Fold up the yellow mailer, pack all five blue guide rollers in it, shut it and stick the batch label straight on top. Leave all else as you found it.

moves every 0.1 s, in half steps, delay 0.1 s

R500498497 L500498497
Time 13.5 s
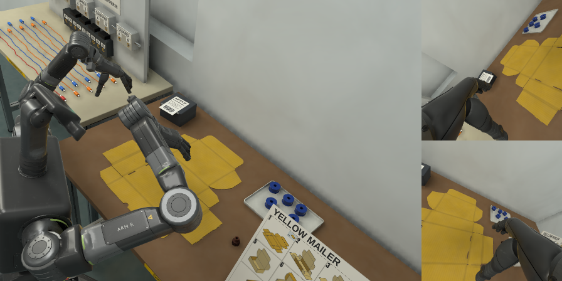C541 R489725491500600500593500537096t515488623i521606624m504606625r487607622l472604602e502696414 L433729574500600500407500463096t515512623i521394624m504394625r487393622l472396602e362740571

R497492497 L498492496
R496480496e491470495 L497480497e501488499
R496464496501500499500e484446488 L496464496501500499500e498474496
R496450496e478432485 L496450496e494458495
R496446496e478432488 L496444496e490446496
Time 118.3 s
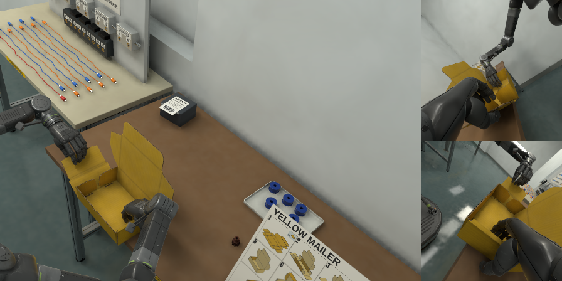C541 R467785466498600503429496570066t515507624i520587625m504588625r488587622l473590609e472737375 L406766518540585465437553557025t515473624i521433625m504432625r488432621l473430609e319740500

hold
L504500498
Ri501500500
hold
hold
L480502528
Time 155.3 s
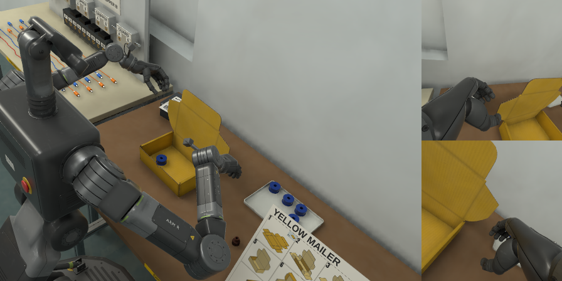C541 R540758503504599511574490566053t515513624i521582626m504581625r488582622l472584609e521727403 L475733592552564443426500433036t515479625i521428625m504428625r487427622l473426609e367732571

R629522446493556505500
R629522449495556503500
R632520451496554504500e512494538
R632520457496552504500e517490553
R634520461495548503500
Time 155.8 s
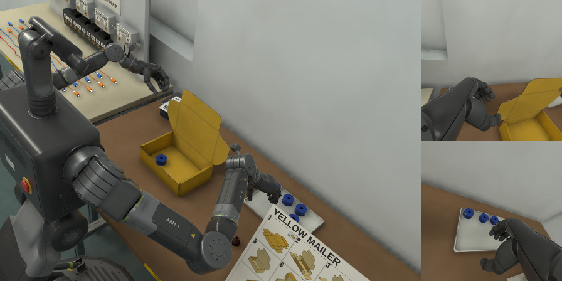C541 R574764490503600505598496521053t515513624i521582626m504581625r488582622l472584609e522726408 L476733592552564443426500433036t515479625i521428625m504428625r487427622l473426609e367732571

R627520466495544503500
R604514470495536503500
R556506483497520500500
hold
hold
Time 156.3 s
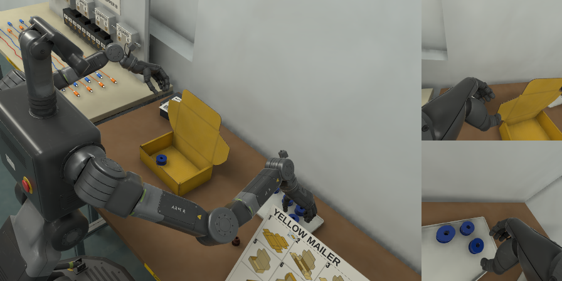C541 R603768482499600500599501487053t515513624i521582626m504581625r488582622l472584609e526722425 L476733592552564443426500433036t515479625i521428625m504428625r487427622l473426609e367732571

hold
hold
hold
R499498504
hold
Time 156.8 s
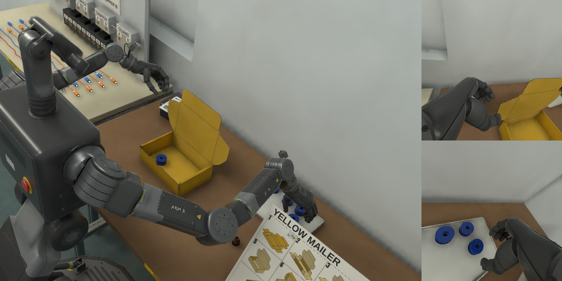C541 R603768482500600500599500487053t515513624i521582626m504581625r488582622l472584609e526723424 L476733592552564443426500433036t515479625i521428625m504428625r487427622l473426609e367732571

hold
hold
R503524511
R508550521
R504558517
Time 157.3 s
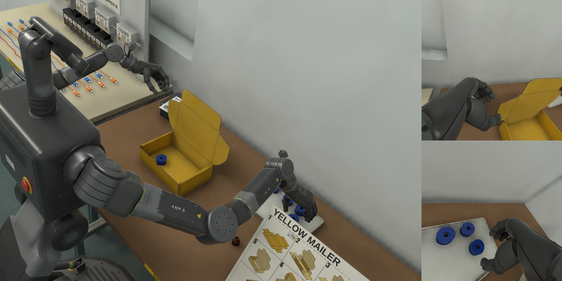C541 R603770483500600500599500487053t515513624i521582626m504581625r488582622l472584609e526723426 L475733592552564443426500433036t515479625i521428625m504428625r487427622l473426609e367732571

R500548506
R499536499
R499524499
R499512499
hold
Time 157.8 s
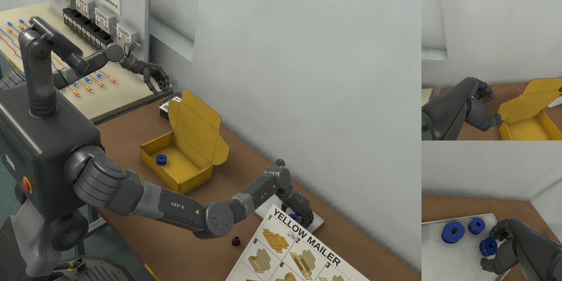C541 R604782486500600500599500487053t515513624i521582626m504581625r488582622l472584609e524726432 L476733592552564443426500433036t515479625i521428625m504428625r487427622l473426609e367732571

hold
hold
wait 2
R498496496
hold
hold
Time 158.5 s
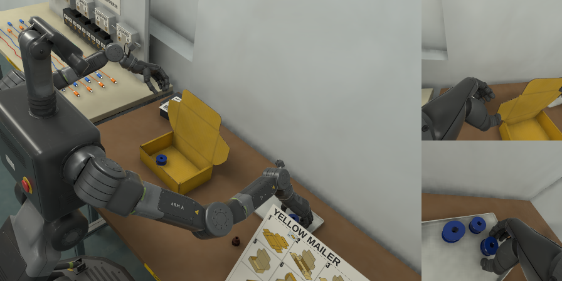C541 R604783485500600500599500487053t515513624i521582626m504581625r488582622l472584609e523726432 L476733592552564443426500433036t515479625i521428625m504428625r487427622l473426609e367732571

hold
Rt500506500i500494499m500495500r500494500l500495500
Rt500512500i500489499m500489500r500489500l500489500
Rt500512500i500488500m500488500r500488500l500489500
Rt500502500i500499500m501500500r500495500l500495500
Rt501513497i499494499m501498499r500496500l500496500
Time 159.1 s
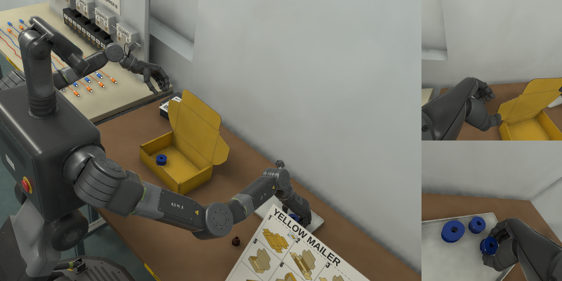C541 R604783485500600500599500487033t515523624i521571625m504570625r488571622l472573609e523726432 L476733592552564443426500433036t515479625i521428625m504428625r487427622l473426609e367732571

R499496499t502526492i499487497m500495498
Rt503536486i499480494m500489497r500497500l500496500
Rt502524492i500483496m500492498l500498500
Rt502520494i500484496m501491498r500497500l500498500
Rt502519494
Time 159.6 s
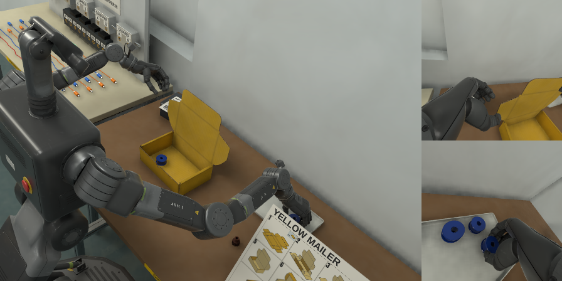C541 R604782485500600500599500487028t515528623i521571625m504572625r488567622l472569609e523726431 L476733592552564443426500433036t515479625i521428625m504428625r487427622l473426609e367732571

Rt502519494i499486497m500492498
Rt502517495i499487497
R499496499t502516495i499488497m500493498
R499494499t501515496
R499488499t501514496m500494498
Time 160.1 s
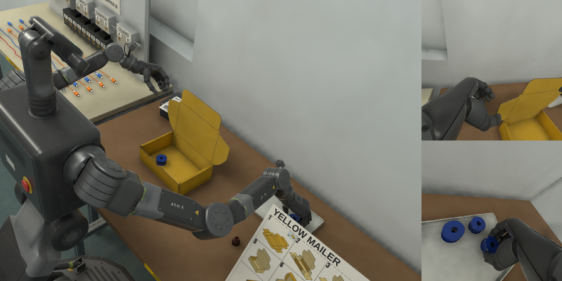C541 R604782485500600500599500487028t515527623i521571625m504571625r488565622l472568609e523726431 L476733592552564443426500433036t515479625i521428625m504428625r487427622l473426609e367732571

R499478499i499489497
R489454503500496500500i499490498
R471420509500488500500e512482462
R437412519500472500500t501516496i500489498
R397436529500454500500t502519494i500487497m501493498
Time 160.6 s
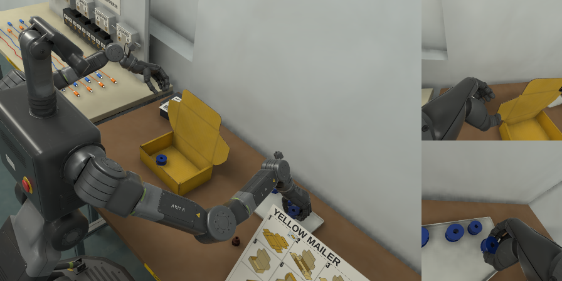C541 R600770487501600500600499493028t515527623i521571625m504570625r488565622l472568609e525724427 L476733592552564443426500433036t515479625i521428625m504428625r487427622l473426609e367732571

R368462538499442501500t502522493i500485496
R357468544499438501500t502524492i499484496m501492498
R358470545500438503500i499485496e493500454
R357474544500440503500i499484495m500490497r500499500l500498500e495496463
R355476540500442503500i499484496
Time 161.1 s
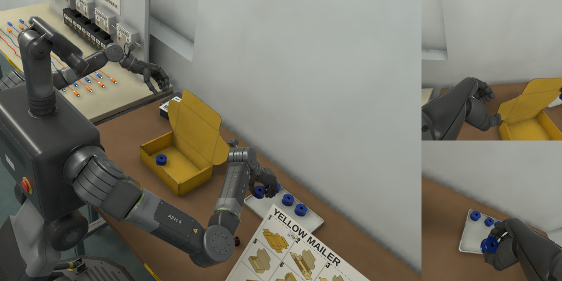C541 R566760496501600500590499543028t515527623i521570625m504571625r488565622l472568609e523725411 L475733592552564443426500433036t515479625i521428625m504428625r487427622l473426609e367732571

R352478540500444503500t502522493m500491497
R358480542500444503500
R362486546501442501500t502521494i499486497m500492498
R371496554500440500500t502520494
R385508566499436501500t502519495i500487497
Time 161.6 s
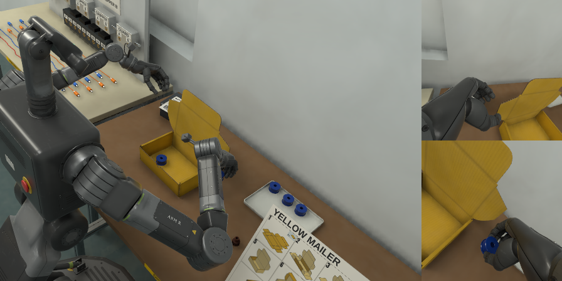C541 R529756507501600500558499581028t515527624i521570625m504570625r488564622l472566609e522727409 L475733592552564443426500433036t515479625i521428625m504428625r487427622l473426609e367732571

R397514574499436501500t502518495m501493498
R401516575501436501500t502517496i500488497
R408524568501440501500t502516496i499489497
R424536555501450501500t502515496i499490497m500494498
R450558536501468501500e488518529
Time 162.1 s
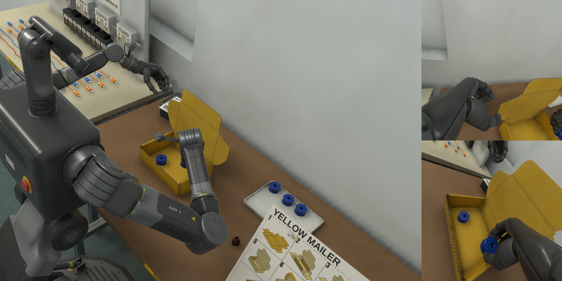C541 R503761524501600500506500600028t515526624i521569625m504570625r488564622l472566609e521731425 L475733592552564443426500433036t515479625i521428625m504428625r487427622l473426609e367732571

R477582514501486501500t501515496
R496586499t501516496i499489498
R500570494t501518495i499488497m500494498
R500548497
R501530499t501512497i500491498m501495498
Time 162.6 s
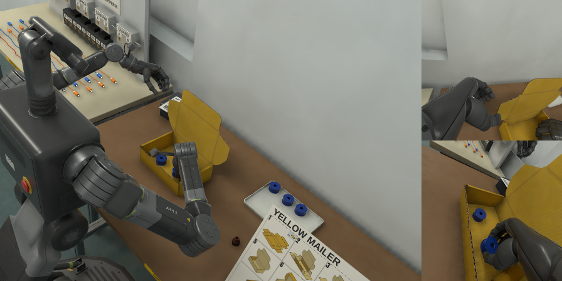C541 R498780528500600500496500600028t515526624i521570625m504570625r488564622l472566609e516738427 L475733592552564443426500433036t515479625i521428625m504428625r487427622l473426609e367732571

R501516499t501511497i500492498
R500506497
Rt501512497
Rt501515497i499491498
Rt502516496m500495499
Rt502517496
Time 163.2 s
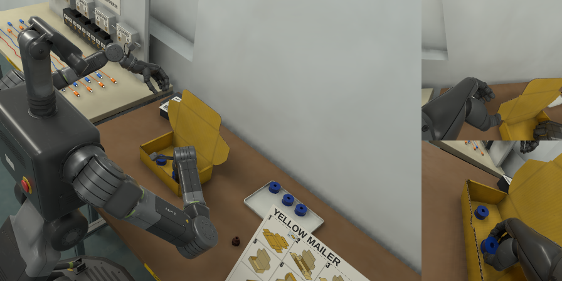C541 R499783528500600501496499600029t515525624i521569625m504569625r488564622l472566609e515739427 L475733592552564443426500433036t515479625i521428625m504428625r487427622l473426609e367732571

Rt502516496
R501500496
Rt501514497
hold
Rt501516496i500490498m500494498
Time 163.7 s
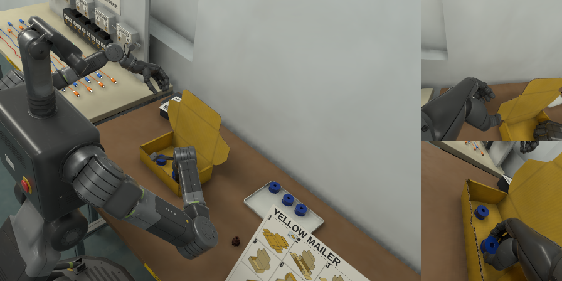C541 R499783528500600501496499600029t515526624i521570625m504570625r488564622l472566609e515739426 L475733592552564443426500433036t515479625i521428625m504428625r487427622l473426609e367732571

Rt501513497i500491498m500495499
Rt501510498i500493499m500496499
Rt500503500i499498500m500499500
Rt500499500i499500500m500501500r500501500l500501500
Rt500499500i500501500r500502500l500502500
Rt500499500i500502500m500502500r500503500l500503500
Rt500498500i500503500m500503500r500503500l500503500
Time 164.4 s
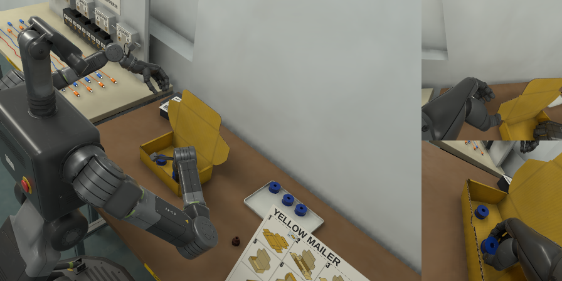C541 R499783527500600500496500600032t515523624i521571626m504571625r488566622l472568609e515739426 L475733592552564443426500433036t515479625i521428625m504428625r487427622l473426609e367732571

Rt500494500i500506500m500506500r500507500l500507500
Rt500489500i500509500m500510500r500512500l501512500
Rm500507500r500512500
Rr500509500l500508500
Rl499504500
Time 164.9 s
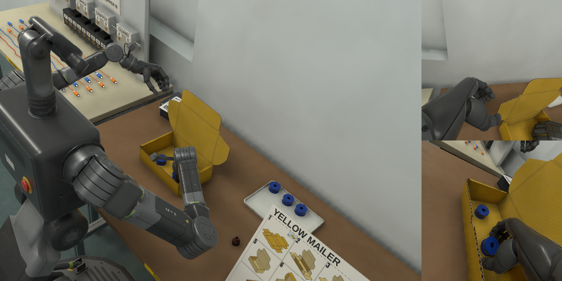C541 R499783527500600500496500600052t515513625i521581626m504581625r488579622l473580610e515739426 L475733592552564443426500433036t515479625i521428625m504428625r487427622l473426609e367732571

hold
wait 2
R499494499
R500484497
R500470497
R500450497
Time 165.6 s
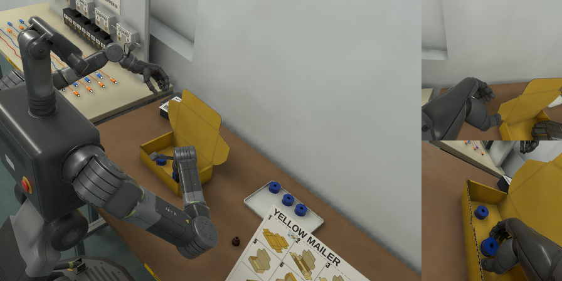C541 R499782528500600500496500600054t515512625i521581626m504581625r488582622l472583610e515739426 L475733592552564443426500433036t515479625i521428625m504428625r487427622l473426609e367732571

R503430497
R515412486500504500500
R531410471500508500500
R563434444503518500500
R590466420504526498500
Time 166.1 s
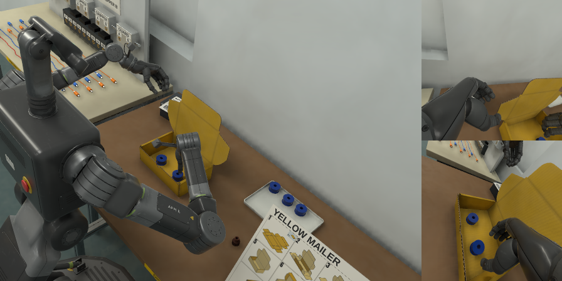C541 R502764525500600501499499600054t515512625i521581626m504581625r488582622l472583610e520732426 L475733592552564443426500433036t515479625i521428625m504428625r487427622l473426609e367732571

R602484406504528498500
R605486412504528498500
R612494431505528497500
R616502456505528497500e500472452
R624512487505528497500
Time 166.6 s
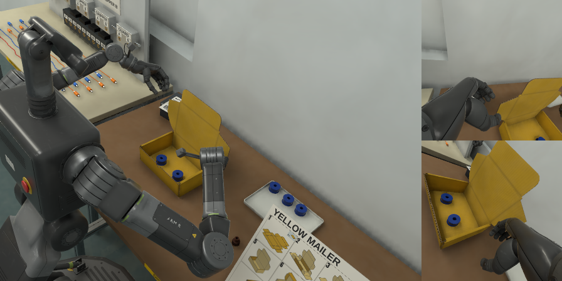C541 R529759505502600505523495597054t515512625i521581626m504581625r488582622l472583610e522724402 L475733592552564443426500433036t515479625i521428625m504428625r487427622l473426609e367732571

R631520509508528497500
R632524523508526497500
R632522529507526495500
R627520541507524495500
R622518552507522495500
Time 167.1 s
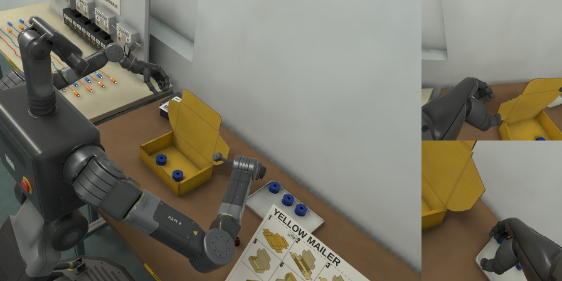C541 R563764508506599510546488588054t515512625i521581626m504581625r488582622l472583610e524724408 L476733592552564443426500433036t515479625i521428625m504428625r487427622l473426609e367732571

R612514557507520495500
R605512556507520495500
R575508540504514496500
R532502518
hold
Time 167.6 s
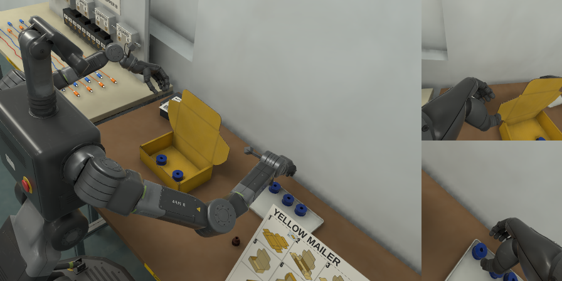C541 R591768522509599514560483578054t515512625i521581626m504581625r488582622l472583610e525723434 L476733592552564443426500433036t515479625i521428625m504428625r487427622l473426609e367732571

hold
hold
hold
R497498503
R497496503
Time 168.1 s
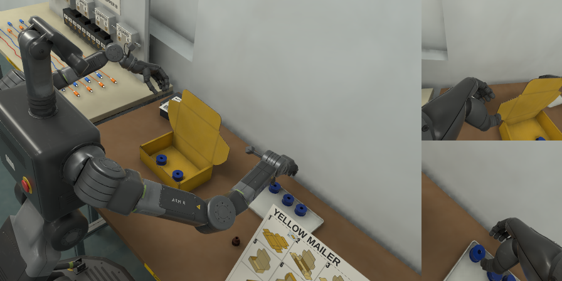C541 R592768522511598514560483578054t515512625i521581626m504581625r488582622l472583610e525723434 L475733592552564443426500433036t515479625i521428625m504428625r487427622l473426609e366732571

R497496503
hold
hold
hold
R498524496
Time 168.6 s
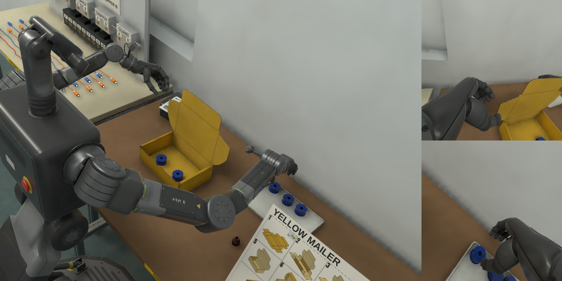C541 R591768523511598514560483578054t515512625i521581626m504581625r488582622l472583610e525723435 L475733592552564443426500433036t515479625i521428625m504428625r487427622l473426609e366732571

R498548496
R497558497
R499546499
R499536499
R499522499
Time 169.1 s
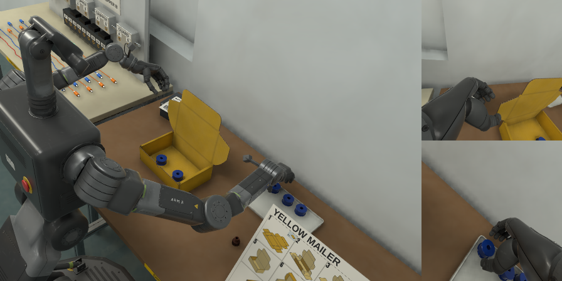C541 R591780523510599514560483578054t515512625i521581626m504581625r488582622l472583610e522726437 L476733592552564443426500433036t515479625i521428625m504428625r487427622l473426609e366732571

hold
R500500497
hold
hold
R499498499
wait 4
Rt500506500i500494500m500495500r500494500l500496500
R500496497t500512500i500489500m500489500r500489500l500490500
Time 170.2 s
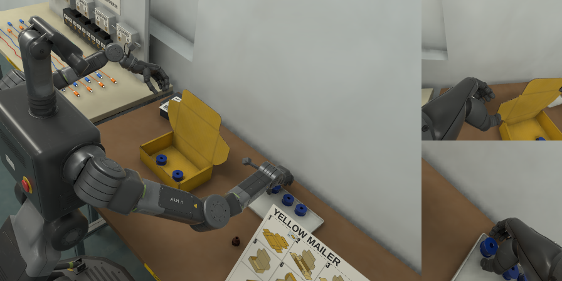C541 R591782523511598514560483578054t515512625i521581626m504581625r488582622l472583610e522727439 L475733592552564443426500433036t515479625i521428625m504428625r487427622l473426609e366732571

Rt500512500i500488500m500488500r500488500l500490500
Rt500503500i500498500m500499500r500494500
Rt501515497i500492498m500498499r500496500l500495500
Rt503529491i500485496m500494498
Rt504535486i499480494m500490497
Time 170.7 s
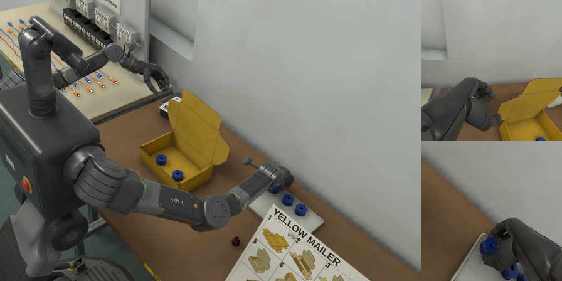C541 R591782522511598514560483578030t515526624i521570625m504572625r488569622l472571610e522727438 L475733592552564443426500433036t515479625i521428625m504428625r487427622l473426609e366732571

Rt503529488i499481494
Rt503529489i499478494m501488497r500496500l500496500
Rt502526490i499479494
Rt502525491i499480494m501489497
Rt501521493i499485496m500491497
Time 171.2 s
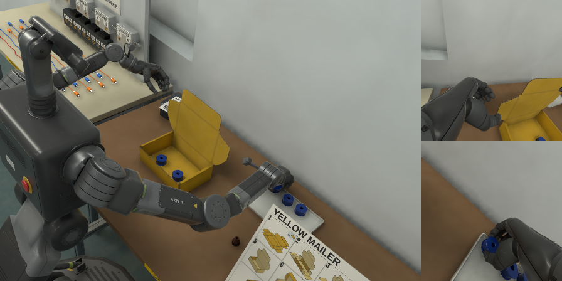C541 R591782522511598514560483578027t516528623i521570625m504571625r488565622l472567610e522727438 L476733592552564443426500433036t515479625i521428625m504428625r487427622l473426609e366732571

R497496497t501517495i500487497m500493498
R497494497t501513496i500489497
R499488499t500511497i500490498m501494498
R499480499t500510498
R491454495t501513497i499490498e513488474
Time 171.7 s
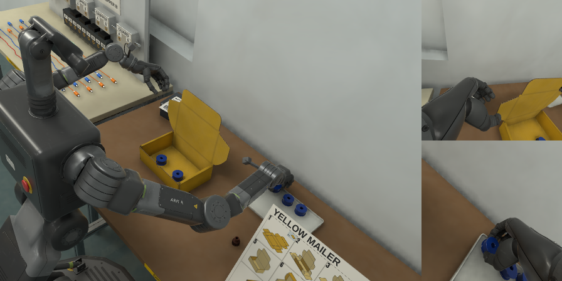C541 R591781522511598514560483578028t515526624i521569625m504571625r488564622l472566610e522727438 L476733592552564443426500433036t515479625i521428625m504428625r487427622l473426609e366732571

R474420490500498500500t501516495i499490497e515484450
R444414479500496500500t502518495i499489497m500494498r500499500l500499500e513490426
R409438467500494500500
R383466457500492500500t502519495i500488497m500493498
R371470455501490501500
